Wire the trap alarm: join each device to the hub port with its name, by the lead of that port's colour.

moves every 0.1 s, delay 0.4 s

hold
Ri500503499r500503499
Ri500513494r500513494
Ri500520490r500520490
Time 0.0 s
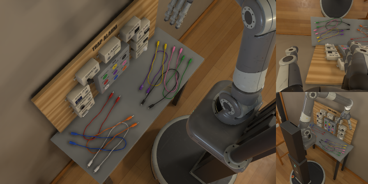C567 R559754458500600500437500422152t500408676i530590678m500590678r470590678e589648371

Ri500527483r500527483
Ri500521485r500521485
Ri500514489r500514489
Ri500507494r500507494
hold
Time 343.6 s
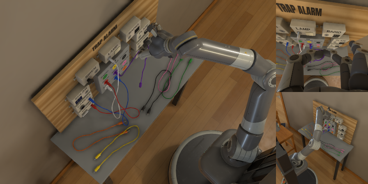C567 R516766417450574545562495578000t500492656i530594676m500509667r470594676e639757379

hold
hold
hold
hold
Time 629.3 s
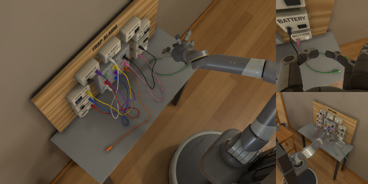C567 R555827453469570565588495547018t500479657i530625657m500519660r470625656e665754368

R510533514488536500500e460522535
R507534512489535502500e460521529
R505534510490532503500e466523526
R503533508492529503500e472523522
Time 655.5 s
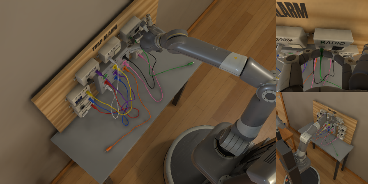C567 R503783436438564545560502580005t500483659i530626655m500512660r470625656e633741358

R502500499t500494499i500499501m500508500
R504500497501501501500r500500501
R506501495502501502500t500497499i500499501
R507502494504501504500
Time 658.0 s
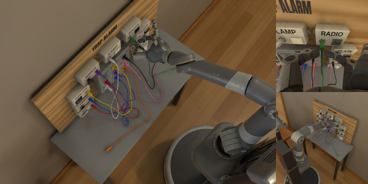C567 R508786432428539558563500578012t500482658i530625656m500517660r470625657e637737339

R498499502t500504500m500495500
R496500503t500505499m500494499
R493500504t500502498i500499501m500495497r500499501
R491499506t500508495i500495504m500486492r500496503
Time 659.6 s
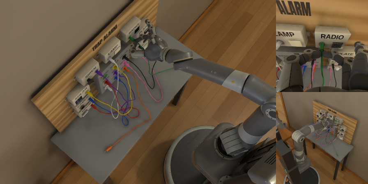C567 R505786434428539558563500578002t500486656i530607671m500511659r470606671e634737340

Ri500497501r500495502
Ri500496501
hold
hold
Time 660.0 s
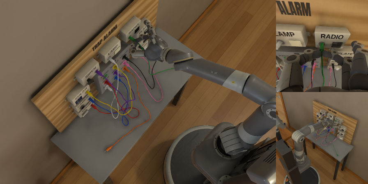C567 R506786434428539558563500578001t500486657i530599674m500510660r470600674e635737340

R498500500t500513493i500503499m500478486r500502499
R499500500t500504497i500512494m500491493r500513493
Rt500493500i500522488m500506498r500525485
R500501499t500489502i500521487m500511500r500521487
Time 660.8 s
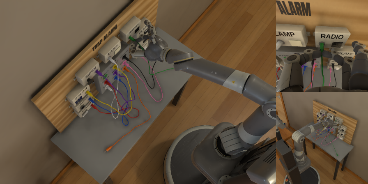C567 R506786434429539558563500578002t500486657i530606670m500511659r470608669e635737340

R508493493m500499500
R507493493t500500501
R505495496
hold
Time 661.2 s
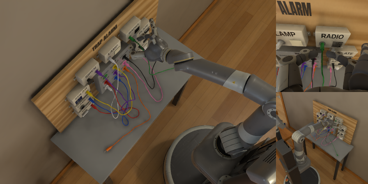C567 R506785433428539558563500578023t500476658i530623658m500522660r470623658e636737340

Rt500501500
hold
B499500500
B491500500
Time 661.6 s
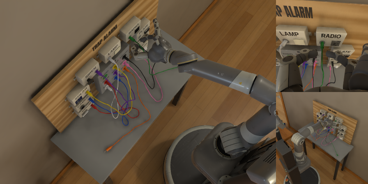C567 R509783431429539558563500578023t500475658i530625657m500522660r470624657e642738341

B477500500
B468500500
B470500500
B484500500
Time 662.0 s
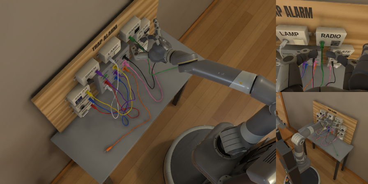C567 R509783431428539558563500578022t500476658i530625657m500521660r470624657e642738341

hold
hold
hold
hold
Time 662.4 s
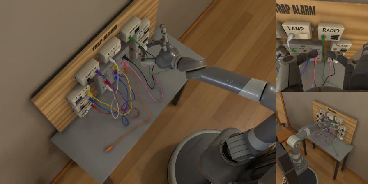C567 R518782422428539558563500578022t500476658i530625657m500521660r470624657e650738332

hold
R509498507498503497500
R520497515495507493500
R530498522492511490500
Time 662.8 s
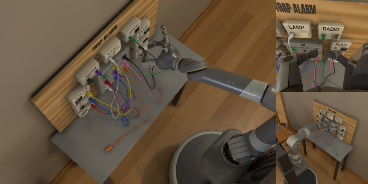C567 R518783422428539558563500578022t500476658i530625657m500521660r470624657e651738332

R536498525491514488500
R541500526493518491500
R545505527496521494500
R544515526499521496500
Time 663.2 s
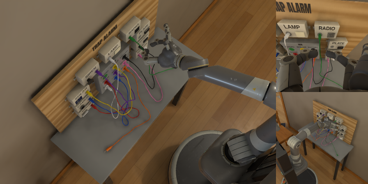C567 R522782425434544560567499574022t500476658i530625657m500521660r470624657e653739335

R541525525500521498500
R539534522500521499500
R536539519501521499500
R533543516501521498500
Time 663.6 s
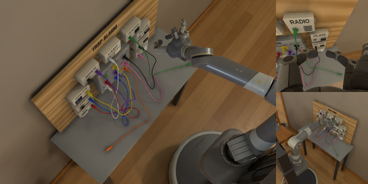C567 R540783437457558569583497555022t500476658i530625657m500521660r470624657e652739334

R530546513500521498500
R527547507500523498500
R525548502500525498500
R522549499500525498500
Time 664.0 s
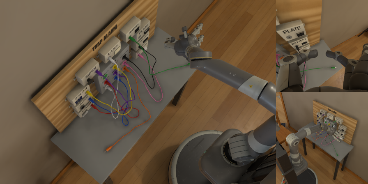C567 R558796447481559579596495527022t500476658i530625657m500521660r470624657e644737329

R520550497500525498500e433513501
R519550495500525498500e429519501
R516548494500524498500
R515546495500522499500
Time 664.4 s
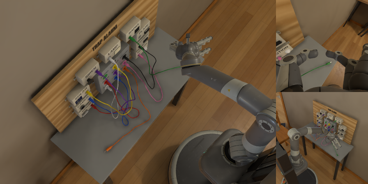C567 R571817451510559580600493493022t500476658i530625657m500521660r470624657e625737328

R513544494500520499500
R510534494500516499500
R507525495499512499500
R503513498
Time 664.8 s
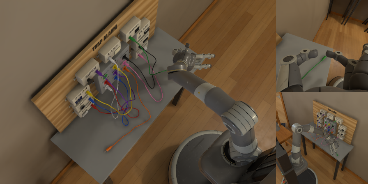C567 R580839449540558571590491457022t500476658i530625657m500521660r470624657e595745329

R501504500499502500500
hold
hold
hold
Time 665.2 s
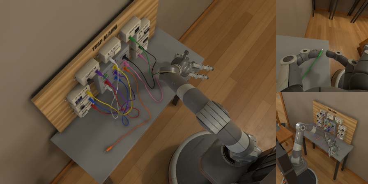C567 R585854446557557559576490436022t500476658i530625657m500521660r470624657e577756333

R493501497500504499500e495505503
R487504494500508498500e489510509
R489512498500511497500e483517518
R498519504500512496500e481523526
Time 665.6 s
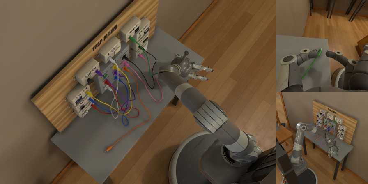C567 R586855446558557558575490434022t500476658i530625657m500521660r470624657e577756334

R506522510500509497500e489518527
R512520511e499509524
R513514509e504503517
R508510506e504501511
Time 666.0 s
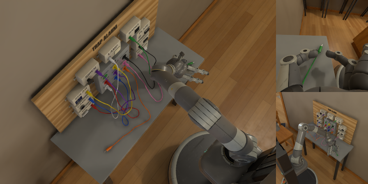C567 R582859445567555550565487425022t500476658i530625657m500521660r470624657e572761338

R504505503
hold
hold
hold
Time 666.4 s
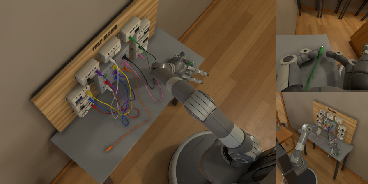C567 R586867449571553546561486422022t500476658i530625657m500521660r470624657e570766348

hold
hold
hold
Rt500505500m500495500
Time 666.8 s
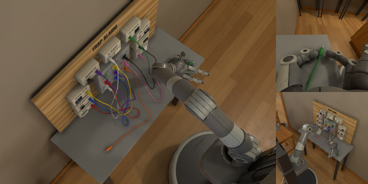C567 R587867450571554546561486422022t500476658i530625657m500521660r470624657e570766350

hold
Rm500495500
Rt500504500m500495500
Rm500495500
Rt500504500m500495500
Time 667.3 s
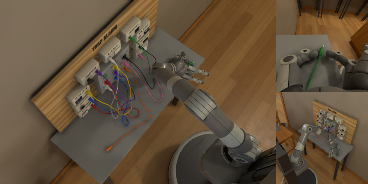C567 R587867450571554546561486422020t500477658i530625657m500520660r470624657e570766350

Rt500504500m500498500
Rt500502498i500498502m500496497r500499501
Rt500504497i500494505m500490494r500494505
Rt500506495i500493506m500486491r500493506
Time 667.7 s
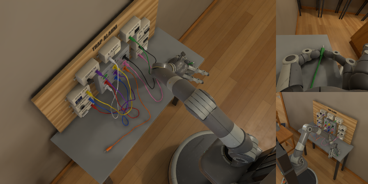C567 R587867450571554546561486422009t500482658i530625657m500514660r470624657e570766350

Rt500504497i500492506m500491495r500492506
Rt500503497i500492506m500492495r500492506
Ri500492506r500492506
Ri500492505r500492505
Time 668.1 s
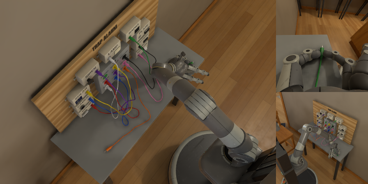C567 R587867450571554546561486422006t500483658i530623659m500513660r470623658e570766350

Rt500505498i500492505m500491496r500492505
Rt500508497i500492505m500488494r500492505
Rt500508496i500492505m500487493r500492505
R500494500499501501500t500509495i500492504m500486492r500492504e507495503
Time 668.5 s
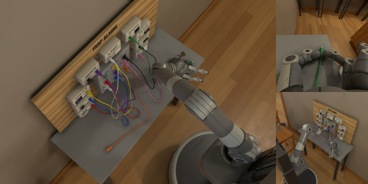C567 R587867450571554546561486422006t500483657i530613666m500512660r470613666e570766350

R500483500498501502500i500494503r500493503e520485505
R501469501498500503500i500495502r500494503e527478501
R500457500498500504500i500496502e528476493
R494453496499497503500t500509496
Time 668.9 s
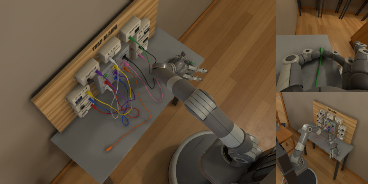C567 R587867450571554546561486422006t500483658i530603672m500512660r470603672e570766350

R483454489501489501500t500510495m500484491
R473458482503483500500t500511494m500481489
R469462477504480501500t500513492m500479486
R469464476503480501500t500515491m500476484
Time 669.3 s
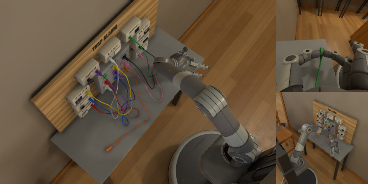C567 R587855450568558544561487422006t500483658i530596676m500512660r470596676e581758350

R472462475502480501500t500517489m500474481
R474461474501481501500t500518488m500471479
R476460473500482502500
R475461472499482502500
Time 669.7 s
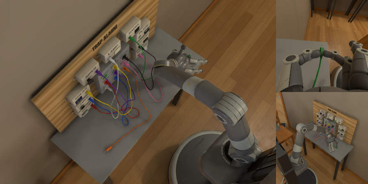C567 R576836443555558560578490438006t500483658i530595676m500512661r470595676e595746337

R474463471499481501500
R471467470500481501500
R469472469500480501500
R467477468500479501500
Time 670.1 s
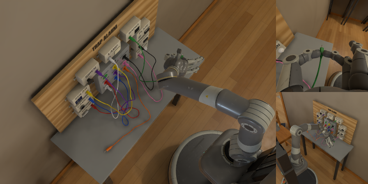C567 R564819431533558575593493464005t500483658i530595676m500512661r470595676e615739328

R466480467500479502500
R464482466500479502500
R462485467499479502500
R461489469499478502500
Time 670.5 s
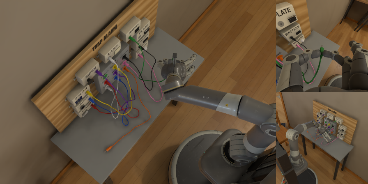C567 R551804418509559581600495493005t500483658i530595676m500512661r470595676e632736324

R459493471499477502500
R459501475500475502500
R457510481500473502500
R457518487500475502500
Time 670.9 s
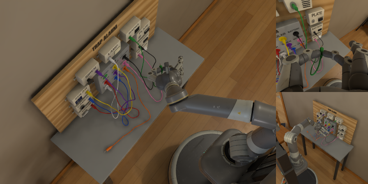C567 R535796403482559579597497525005t500483658i530595676m500512661r470595676e641737323

R456524491500479502500
R457528493500484501500
R461529496499489501500
R467526498499494501500
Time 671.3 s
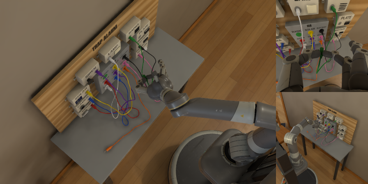C567 R516796391453558567581499558005t500483658i530595676m500512661r470595677e642737323

R474519499500498501500t500520487m500470478
R483511499
R493505500t500519488m500471480r500499500
Rt500516491i500497501m500475484r500497501
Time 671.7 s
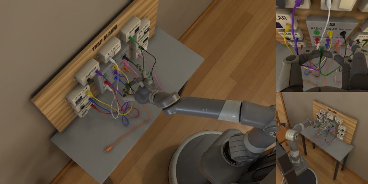C567 R497807387438558553564499576005t500483658i530595676m500512661r470595677e630737324

R500500501t500512493i500495502m500480488r500495502
Rt500511494i500496501m500483490r500497501
Ri500499500r500499500
Ri500502499r500502499
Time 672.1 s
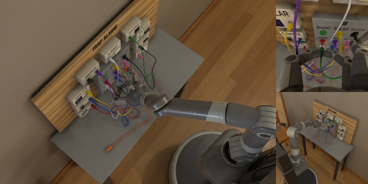C567 R489813386436557552563500578005t500484659i530595676m500512661r470594677e621737323

hold
Ri500503499r500503499
hold
hold
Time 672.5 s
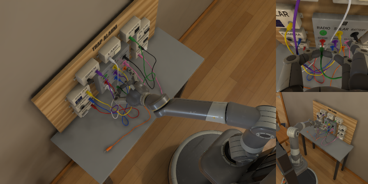C567 R488813386436557552563500578005t500484659i530590678m500512662r470590678e621737323

Ri500513494r500513493
Ri500517491r500517491
Ri500517490r500517490
Ri500516489r500516489
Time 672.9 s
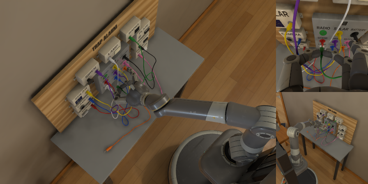C567 R489813386436557552563500578005t500484659i530593677m500512662r470593677e621737323

Ri500516488r500515489
Ri500512490
Ri500508493r500508494
hold
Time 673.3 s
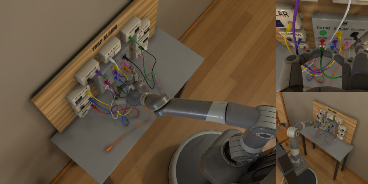C567 R489813386436557552563500578005t500484659i530609669m500512662r470609669e621737323

hold
R496501503
R491502507
R487503511
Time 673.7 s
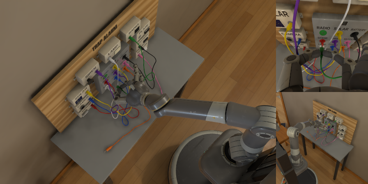C567 R489813386436557552563500578005t500484659i530624657m500512662r470624658e621737323

R486503513
R485503514
R485503515
R488501513e484504500
